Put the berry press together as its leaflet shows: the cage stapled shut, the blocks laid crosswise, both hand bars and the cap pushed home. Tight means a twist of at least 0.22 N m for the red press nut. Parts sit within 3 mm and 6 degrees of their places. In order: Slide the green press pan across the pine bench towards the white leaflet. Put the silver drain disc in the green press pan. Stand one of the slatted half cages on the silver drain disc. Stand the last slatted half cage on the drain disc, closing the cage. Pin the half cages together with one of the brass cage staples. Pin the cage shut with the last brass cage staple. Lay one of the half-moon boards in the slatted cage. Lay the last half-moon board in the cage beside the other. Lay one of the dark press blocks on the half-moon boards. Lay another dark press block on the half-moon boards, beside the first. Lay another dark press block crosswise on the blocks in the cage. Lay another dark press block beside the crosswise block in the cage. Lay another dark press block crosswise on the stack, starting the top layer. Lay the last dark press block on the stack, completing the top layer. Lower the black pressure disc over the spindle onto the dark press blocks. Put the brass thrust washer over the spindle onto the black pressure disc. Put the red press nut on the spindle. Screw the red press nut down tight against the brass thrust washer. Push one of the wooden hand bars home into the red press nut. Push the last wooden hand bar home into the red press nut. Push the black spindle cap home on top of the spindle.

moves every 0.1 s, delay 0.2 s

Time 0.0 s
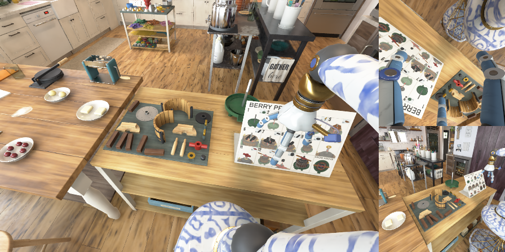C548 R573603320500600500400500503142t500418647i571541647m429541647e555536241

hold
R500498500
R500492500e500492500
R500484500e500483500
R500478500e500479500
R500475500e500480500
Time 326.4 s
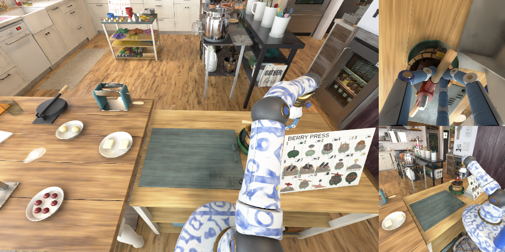C548 R618652381499600500478500402008t500480646i506506642m496506643e557579327

R500500500
R500500500
R501500500
hold
hold
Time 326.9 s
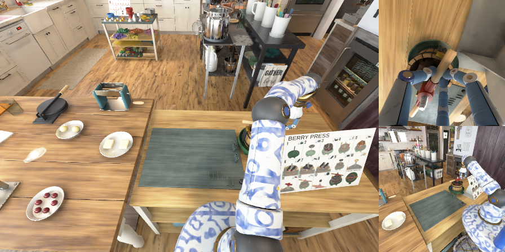C548 R618652381499600500479500402008t500480646i506506643m496506643e558579327

Rt500529483i475483477m525482476
Rt500522489i483487486m517486485
Rt500507496i500497498m498497498
Rt500497500i514505503m484505503
Rt500495501i515506504m483506504
Ri516506504m482506504
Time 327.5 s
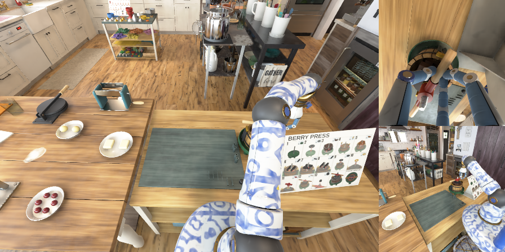C548 R619652381499600500479500402009t500479646i506507643m495507643e558580327

Ri508503502m490503502
Ri502501501m497501501
Rm501500500
hold
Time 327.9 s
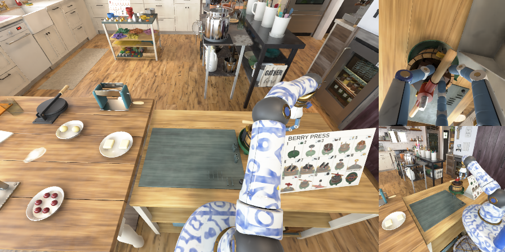C548 R619652381499600500479500402036t500475647i522513646m477513647e558580327

hold
R499500500
hold
hold
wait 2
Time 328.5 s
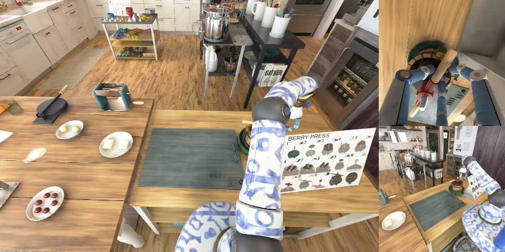C548 R618652381499600500479500402035t500474647i522513647m477513647e558580327

R500499499
R500494499
R500486500
R499473500500497500500
R495462500500494500500
R478465499500490500500
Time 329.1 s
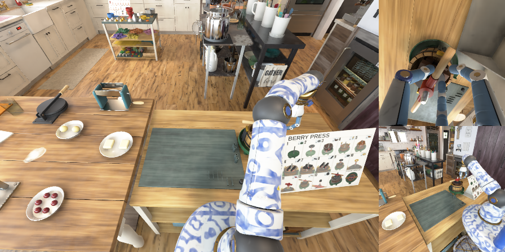C548 R618647381499600500479500402035t500474647i522513647m477513647e558578327

R459476497500486500500
R447490495499484500500e456476489
R443503491499484500500
R446514483500485500500
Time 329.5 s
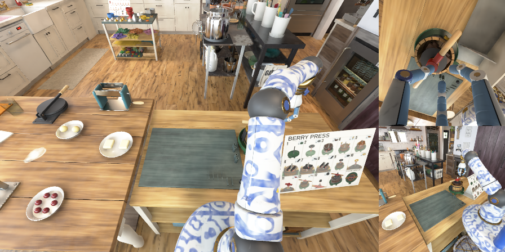C548 R606634380499600501497501400035t500474647i522513647m477513647e552569322

R452522473500485500500
R460528466499485500500
R466531463499485500500
R471533460499485500500
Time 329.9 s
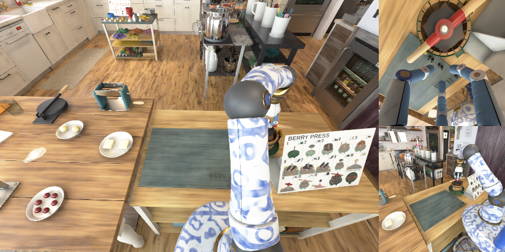C548 R583642371499600501520501402035t500474647i522513647m477513647e533558314

R475534457499486500500
R482535455499486500500
R487536454499485500500
R492536453499485500500
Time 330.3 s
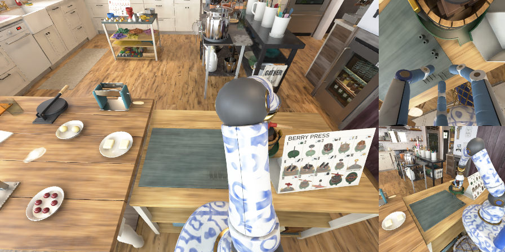C548 R571657353499600501542501409035t500474647i522513647m477513647e526550303

R495536455500486500500
R498533466500489500500
R501528480499491500500
R501522490499494500500
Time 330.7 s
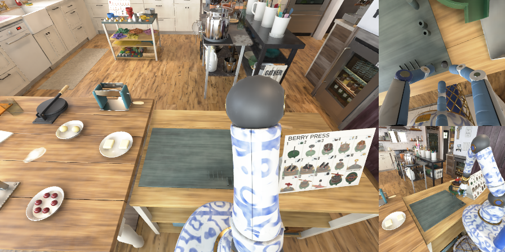C548 R567673333499600501561501421035t500474647i522513647m477513647e530547299

R501515495500496500500
R501508498
R500504500500499500500
R500502500
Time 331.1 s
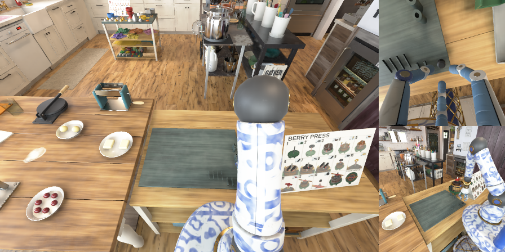C548 R568682329499600500568500426035t500474647i522513647m478513647e534549303

hold
hold
hold
R499506500
R499513500
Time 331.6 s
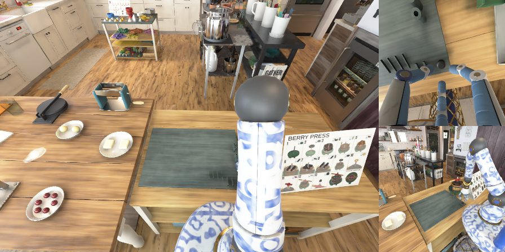C548 R568683329500600500568500427035t500474647i522513647m478513647e535550304

R499519500
R499523499
R499521499
R499514499
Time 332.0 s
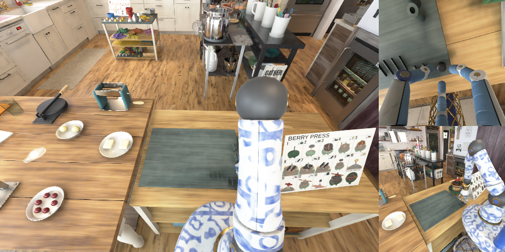C548 R567688329500600499568500427035t500474647i522513647m478513647e537553308

R500506499
R500501500
hold
hold
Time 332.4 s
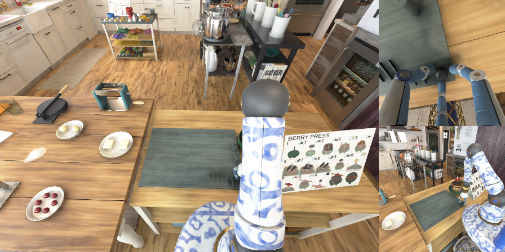C548 R567695328500600499568500427035t500474647i522513647m478513647e542557312

hold
hold
hold
R501500501
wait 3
Rt500506500i495497500m505497500
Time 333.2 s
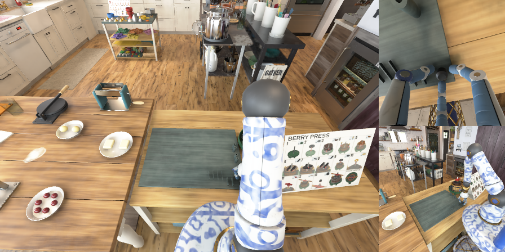C548 R567695329499600500568500427035t500474647i522513647m478513647e542557313

hold
Rt500506500i495497500m505497500
Rt500506500i495497500m505497500
Rt500506500i495497500m505497500
Rt500502499i498499499m502499499
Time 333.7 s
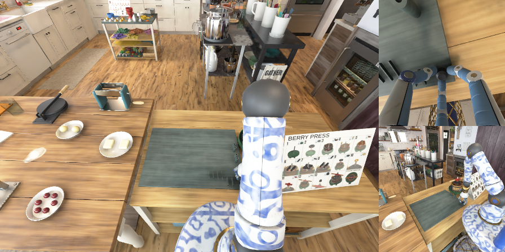C548 R567695329499600500568500427023t500481647i517510647m482510647e542557313

Rt500512494i485491491m515491491
Rt500523486i472484479m528484479
Rt500530480i464479469m535479470
R500500500i465480471
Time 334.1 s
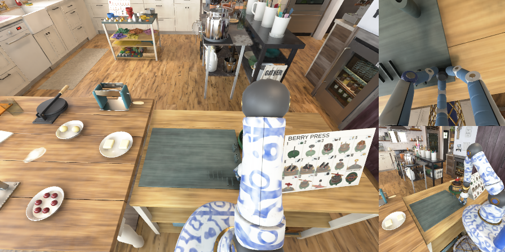C548 R567695329499600500568500427018t500483647i515509647m485509646e542557313

R500495500t500528482i466480472m534479472
R500485500
R499472504500501500500
R498460510500502500500
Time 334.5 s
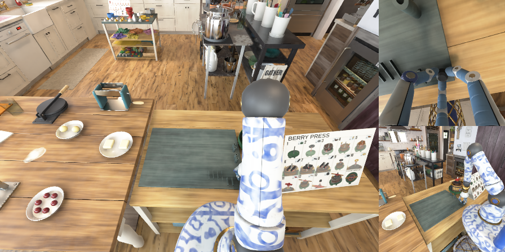C548 R567693328499600500568500427016t500485646i514508646m485510646e541556312

R499453517500502500500
R501451523500502500500
R505453529499502500500
R511457534499502500500
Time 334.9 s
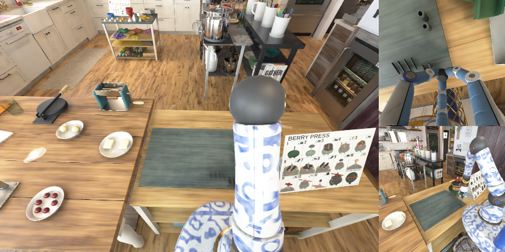C548 R567675334499600501566501425016t500485646i514508646m485510646e532549302

R515461538499502500500
R517462539500503499500
R517463540500503499500
R517464540500502500500
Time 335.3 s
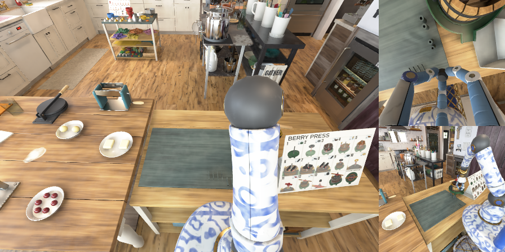C548 R572656349499600500564500423016t500485646i514508646m486510646e529547298

R520466540500502500500i466481472m533478471
R525470540500502500500
R531477539500503500500
R538486539
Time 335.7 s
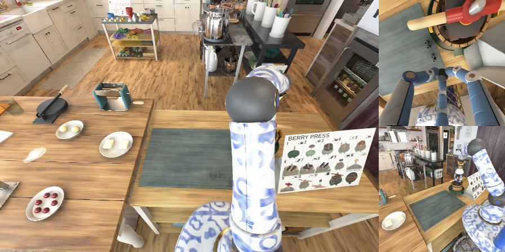C548 R581641366500600499561499420016t500485646i514508646m485509646e531551305

R538494533501502500500
R532501524
R523504517501501500500
R516504511
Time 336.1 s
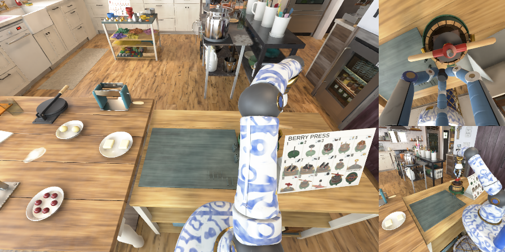C548 R596635381500600499558499418016t500485646i514508646m485509646e543563318

R510503506
R506502504
hold
hold
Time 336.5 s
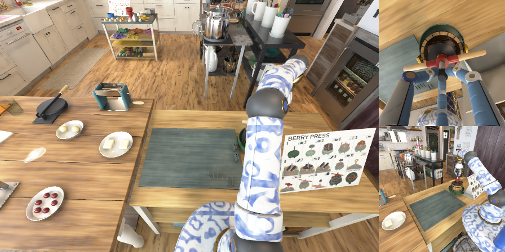C548 R602637386500600499557499418016t500485646i514508646m485509646e550570323

hold
hold
hold
Ri466482473m533477471
hold
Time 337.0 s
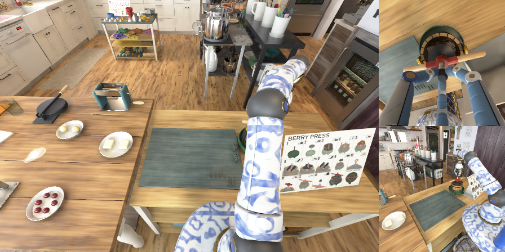C548 R602637386500600499557500418016t500485646i514508646m485509646e551570323

hold
R501506500500501500500
R501512500500501501500
R500513500
